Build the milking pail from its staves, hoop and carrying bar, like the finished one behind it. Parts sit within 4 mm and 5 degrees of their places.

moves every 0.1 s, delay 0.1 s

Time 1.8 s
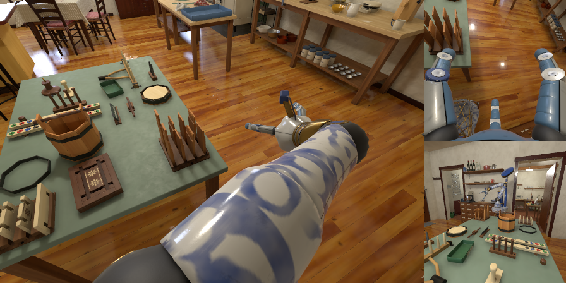C546 R543594355494560579599513497142t500418647i571541647m429541647e488539251

hold
R500499500
R500497501501498498500
R501494503502496495500
R502490505503493492500e502499502
R503485507505491488500e502498504
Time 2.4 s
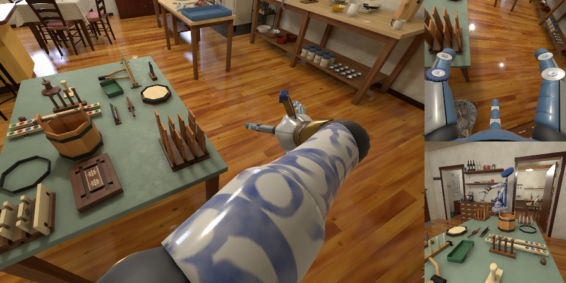C546 R543592356494559580600508501142t500418647i571541647m429541647e489539251

R504481510507489484500e503498503
R504477511508486481500e504498503
R505473512509484478500e505498504
R505469512510483475500e506497503
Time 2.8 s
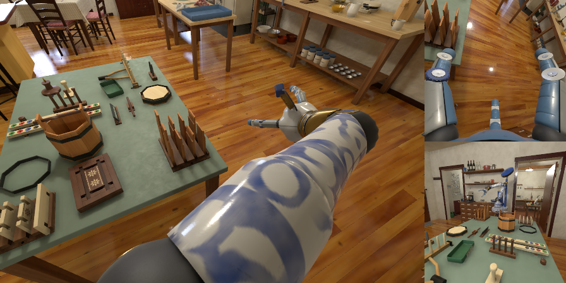C546 R545583360493553585596482519142t500418647i571541647m429541647e491538253

R505466513512483471500e506497503
R506463513513482468500e506497504
R506461513514481465500e507497505
R500459517515479464500e512495506
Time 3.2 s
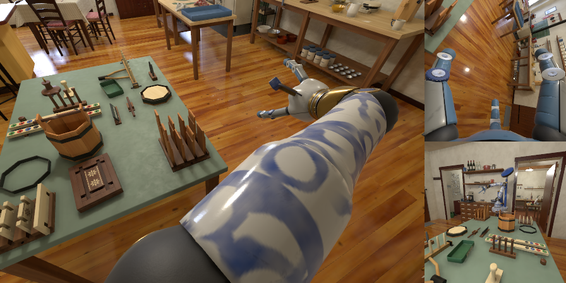C546 R547568366491542590571439535142t500418647i571541647m429541647e493537255

R472473532509473475500e526491511
R434499545495467494500e540487520
R409519545484466506500e543488530
R397528534479468509500e537491538
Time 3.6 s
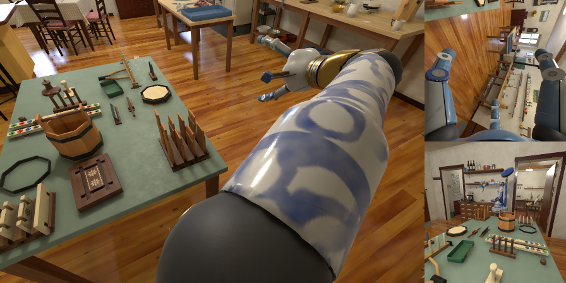C546 R529561380464543583535424555142t500418647i571541647m429541647e507532263

R392531520477470507500e528495544
R392532508476471503500e518498548
R394532495476472500500
R399532484477475498500
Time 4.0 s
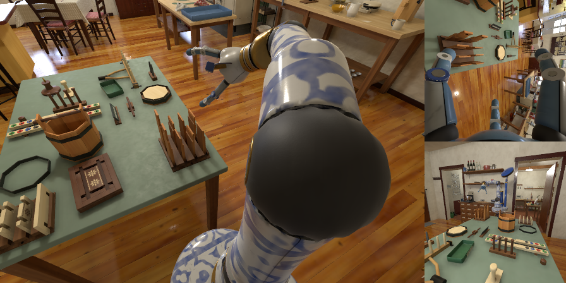C546 R489573387435559548512446583142t500418647i571541647m429541647e515531277

R406531475479477496500
R415530469482479494500e483509540
R424529466484481493500e476510534
R433526463486484492500
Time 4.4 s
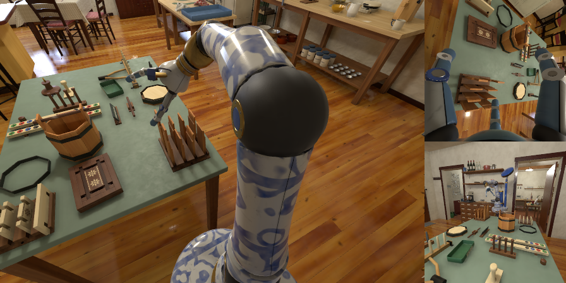C546 R444588375431572500475477594142t500418647i571541647m429541647e509535300

R446522465489487492500
R457519468492489493500
R466515473494491494500
R475511479495494496500
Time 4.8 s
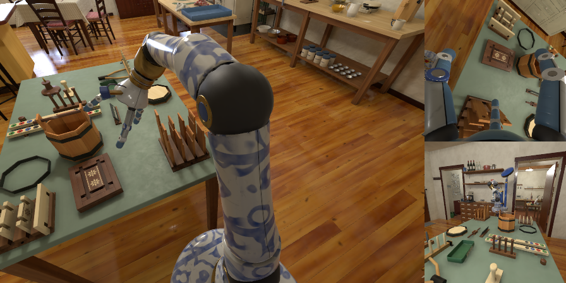C546 R423597361442578476456495590142t500418647i571541647m429541647e501539308

R485507486497496497500
R494503493
hold
hold
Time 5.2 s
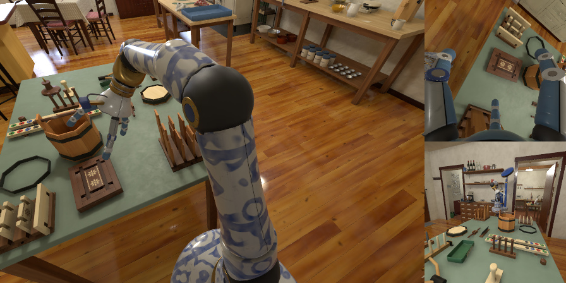C546 R417600355446579471452500588142t500418647i571541647m429541647e498540309

hold
R500500500
R500499500t500505500i495497500m505497500
R500497500t500511500i491495500m510495500
R500496500t500511500i490494500m510494500
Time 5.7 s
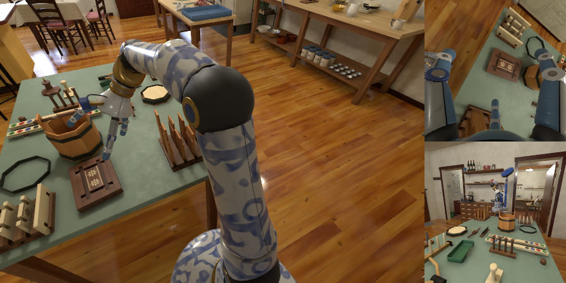C546 R417600356446579471452500588141t500421647i568539647m432539647e498539309

Rt500510500i491495500m509495500
Rt500507500i491495500m509494500
Rt500505500i491495500m509495500
Rt500505500i491495500m509495500
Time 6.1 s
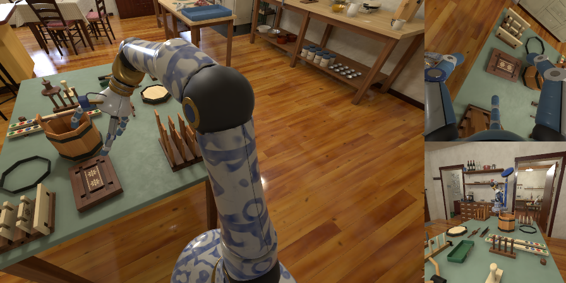C546 R417599355446579471452500588113t500434647i556532647m445532647e499539309

Rt500506500i491495500m509495500
Rt500507500i491495500m509495500
Rt500508500i490494500m510494500
Rt500508500i490494500m510494500 B501497502
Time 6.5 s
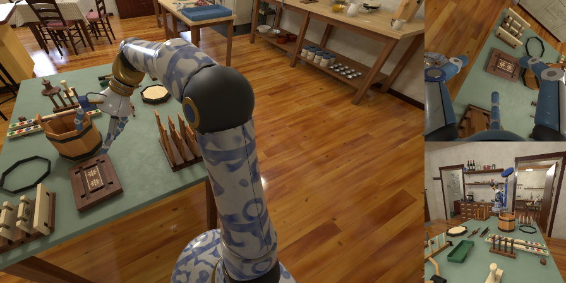C546 R417599356446579471452500588092t500441647i545526647m455526647e499539309

Rt500508500i490494500m510494500 B502493506
Rt500508500i490494500m510494500 B503487510
Rt500508500i489494500m511494500 B504482514
Rt500511500i495497500m505497500 B505478518
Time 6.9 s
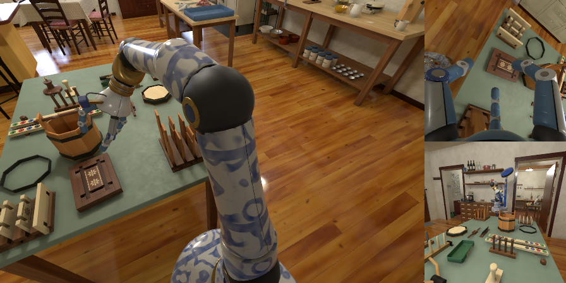C546 R417599356446579471452500588067t500452647i533519647m467519647e499539309

Rt500512500i495497500m505497500 B506474522
Rt500513500 B507469525
Rt500504499i492496498m507496498 B509464529
Rt500513495i482489492m518490492 B510459533
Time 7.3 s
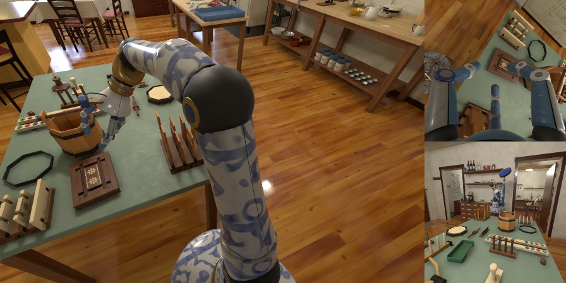C546 R417599356446579471452500588048t500466647i527516647m473516647e500539310

Rt500504499i497498499m503498499 B511455536
Rt500501501i506503502m495503502 B512452539
Ri510506504 B514448542
B515445545
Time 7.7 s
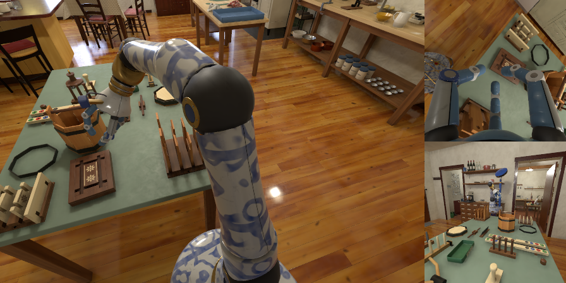C546 R417599356446579471452500588039t500470646i523513646m478513646e500539310

B515442547
B516439549
B517436552
B518434554
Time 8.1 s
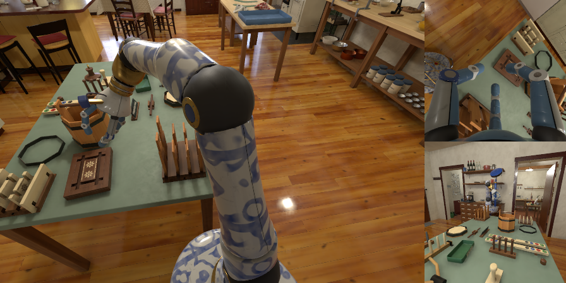C546 R417599356446579471452500588045t500469647i526515647m474515647e500539311

B518432555
B519430557
B519428558
B520428559
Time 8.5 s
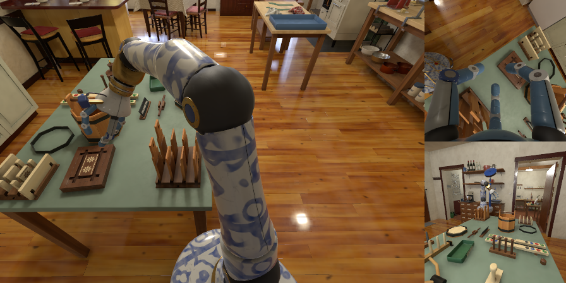C546 R417599356446579471452500588045t500469647i526515647m474515647e500539311

B520427559
B520427560
B520426560
B520427559
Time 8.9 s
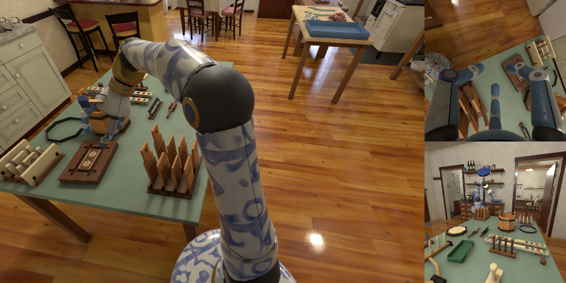C546 R417599356446579471452500588045t500469647i526515647m474515647e500539311

B520428559
B520429558
B519429557
B518431556
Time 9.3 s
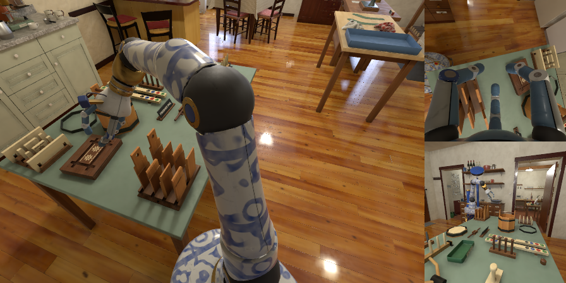C546 R417599356446579471452500588045t500469647i526515647m474515647e501539311

B518433555
B517435552
B516438550
B516441548
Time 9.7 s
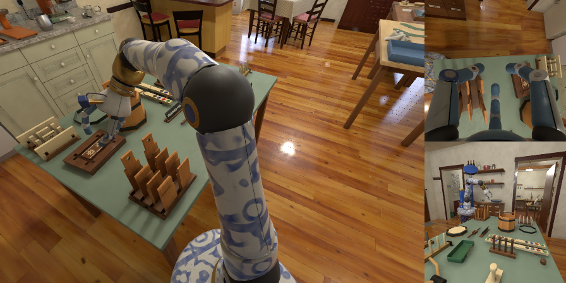C546 R417599355446579471452500588045t500469647i526515647m474515647e499539309

B515444546
B514447543
B512450540
B511454537
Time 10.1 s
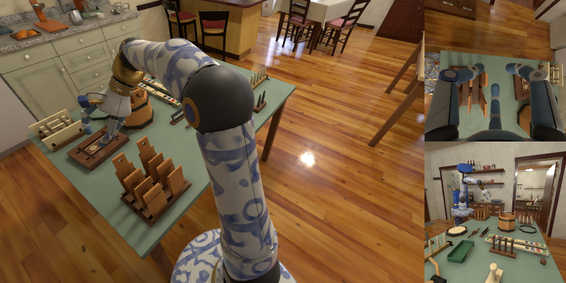C546 R417599356446579471452500588045t500469647i526515647m474515647e500539310

B510459534
B510463530
B508467526
B507471523
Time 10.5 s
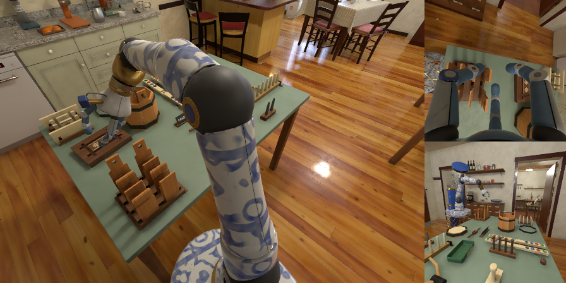C546 R417599356446579471452500588045t500469647i526515647m474515647e499539310

B505476519
B504481516
B503486511
B503491507
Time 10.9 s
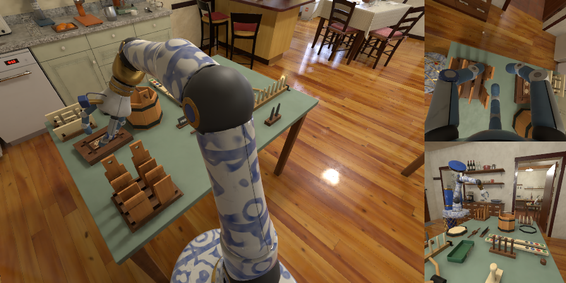C546 R417599356446579471452500588045t500469647i526515647m474515647e499539309

B501495503
B500495504
B499487508
B498476514
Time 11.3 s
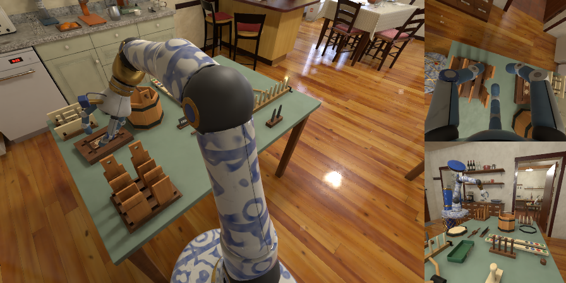C546 R417599356446579471452500588045t500469647i526515647m474515647e500539309

B497466520
B497458525
B497452529
R501500501 B497448531
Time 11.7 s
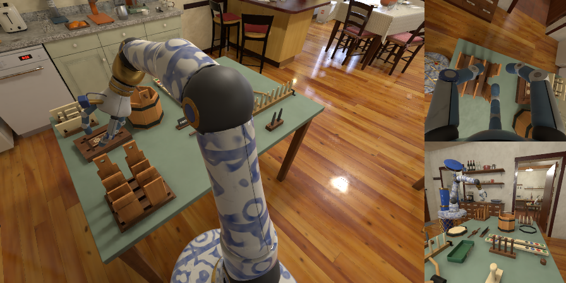C546 R417599356446579471452500588045t500469647i526515647m474515647e501539310

B497447531
B497449530
B497453528
B497458525
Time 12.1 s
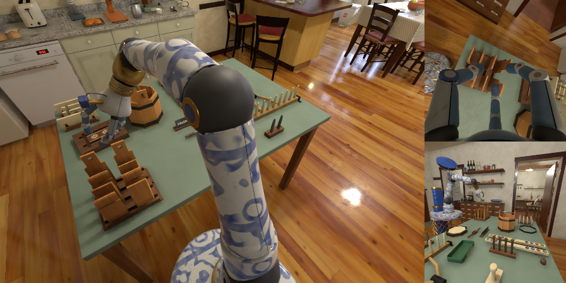C546 R417599356446579471452500588045t500469647i526515647m474515647e500539309

B497466520
B498476514
B499488508
hold
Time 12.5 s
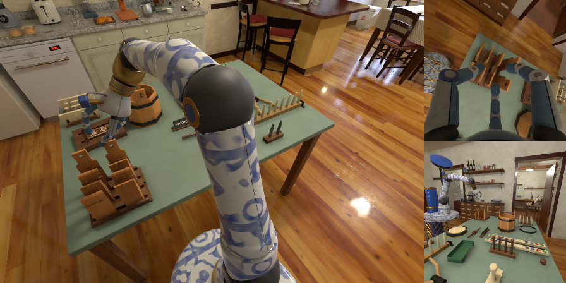C546 R417599356446579471452500588045t500469647i526515647m474515647e498539309

hold
hold
hold
R503512503
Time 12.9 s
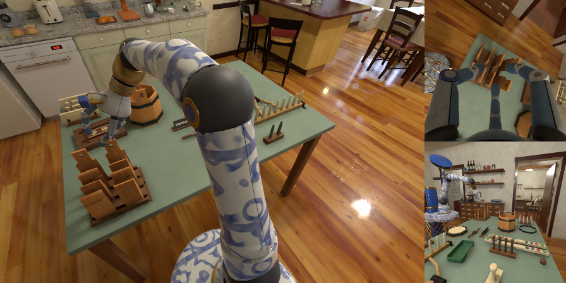C546 R417599356446579471452500588045t500469647i526515647m474515647e498539309

R505525506
R506537507
R505544505
R503548503499500500500
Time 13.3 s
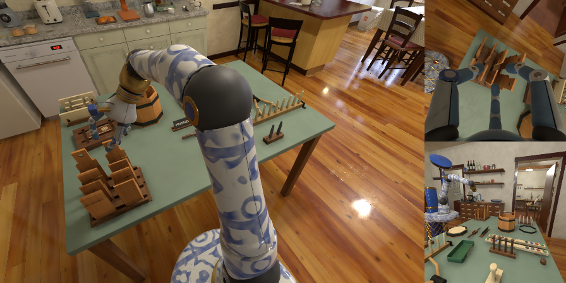C546 R419611358446579471452500588045t500469647i526515647m474515647e498541313

R502547502
R501539501
R501528499
R500515499
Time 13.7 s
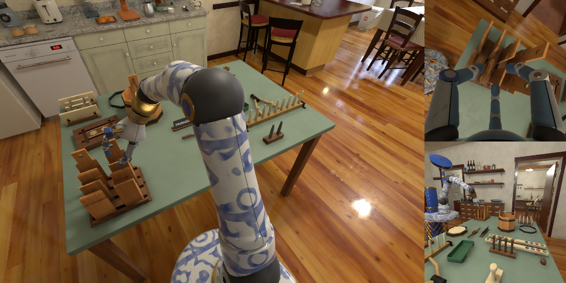C546 R420629359446578469452501588045t500469647i526515647m474515647e496545318

R500505500
hold
hold
R499505499t500505500i495497500m505497500
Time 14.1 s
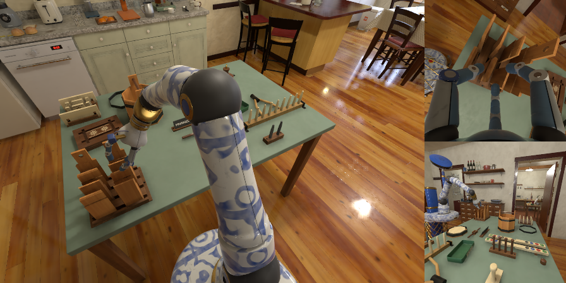C546 R420632359446579470452501588045t500469647i526515647m474515647e496545319

R497511499
R496517498500501500500t500505500
R496520498t500505500i495497500m505497500
R496520497t500505500i495497500m505497500
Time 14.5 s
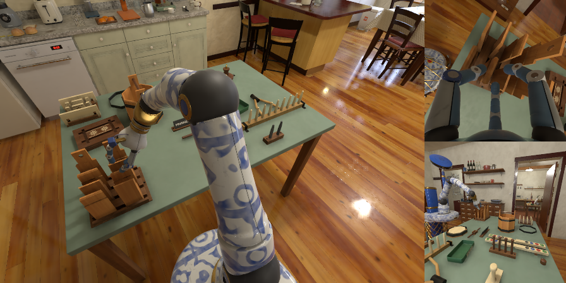C546 R418637358446579470452501588034t500474647i522512647m479512647e494547321

R496518498t500505500i495497500m505497500
R498514499t500505500i495497500m505497500
R499509499t500505500i495497500m505497500
R500504500t500505500i495497500m505497500
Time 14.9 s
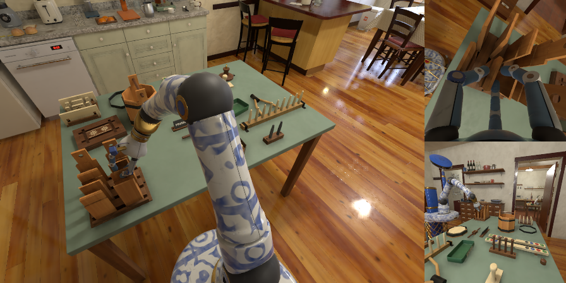C546 R417645357446579470452501588021t500481647i516509647m485509647e493550324

R500501500t500505500i495497500m505497500
Rt500505500i495497500m505497500
Rt500501500i495497500m505497500
Ri499499499m506496499
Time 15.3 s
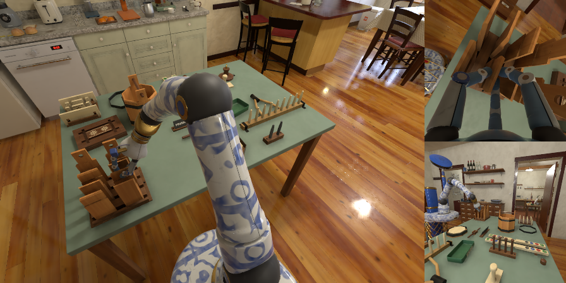C546 R417645357446579470453501588011t500485647i511507648m489507648e493550324

Rt500500499m506496499
Rt500509496i491494495m508495495
Rt500521489i477486484m520487484
Rt500530482i468481472m530481470
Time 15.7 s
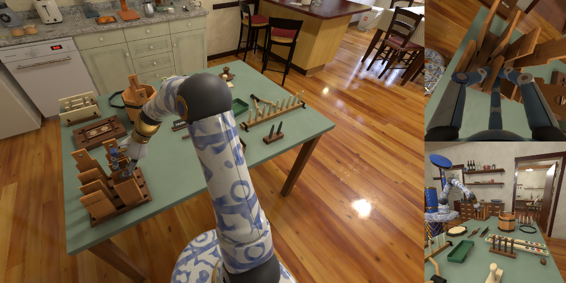C546 R417645357446579470453501588005t500485647i507505646m495505647e493550324

Rt500531479i468480469m532480467
R500498500t500530480
R500490500m531480468
R500481500
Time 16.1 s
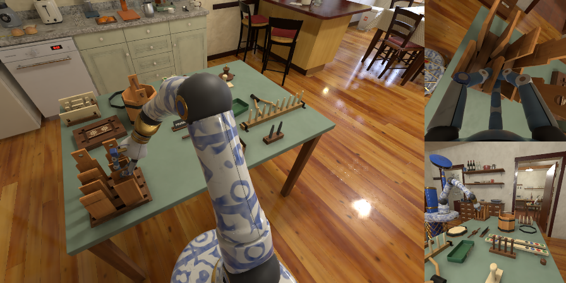C546 R417645357446579470453501588002t500487646i505505645m496505646e493549323

R500471500
R500462500500502500500
R500453500500506500500
R501447499500511500500
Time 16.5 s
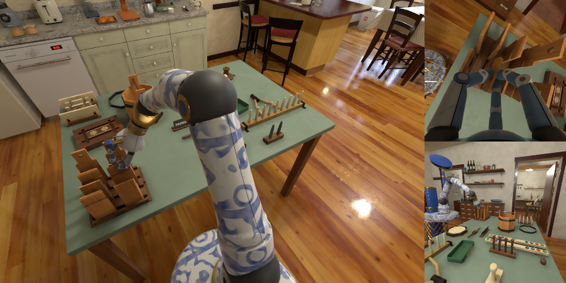C546 R417633357446579471454500589002t500487646i505505645m496505646e495546319

R502445500500518500500
R504447502500523500500
R510452508500526500500
R517458516500527500500
